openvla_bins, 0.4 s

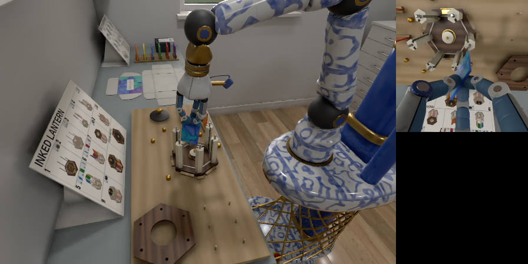R -18 -40 645, -10 73 68, -31 62 -72, 0, tips 0 -10 146, 6 4 146, -5 5 146. Base. Camera 639, 3 -77 -64

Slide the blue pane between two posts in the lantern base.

126 133 133 130 130 126 15 128 128 128 128 128 128 128 128 128 128 128 128
